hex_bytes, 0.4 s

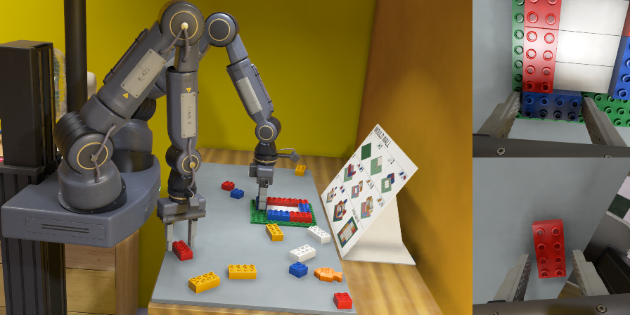R -97 631 1185, 0 100 0, -88 0 -47, 48. L 121 627 1483, 0 100 0, -2 0 -100, 70. Base. Camera 666, 2 32 95, 100 -7 0

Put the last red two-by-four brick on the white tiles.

7FD800826800800800D727FD8017F7800800800572800800800
